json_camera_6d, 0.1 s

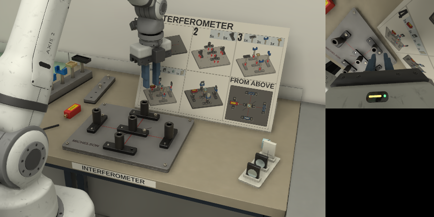R -34 -76 1226, -1 86 50, 79 -30 54, 23. Base. Camera 670, 1 -87 -50
{"arm": {"position": [-0.034, -0.076, 1.226], "rotation": [-0.616, -0.402, 0.677, 0.788, -0.302, 0.537], "gripper": 0.023}, "base": [0.000, 0.000, 0.000]}

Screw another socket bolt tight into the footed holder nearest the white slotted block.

{"arm": {"position": [-0.065, -0.109, 1.267], "rotation": [-0.888, -0.241, 0.391, 0.459, -0.441, 0.771], "gripper": 0.023}, "base": [0.000, 0.000, 0.000]}
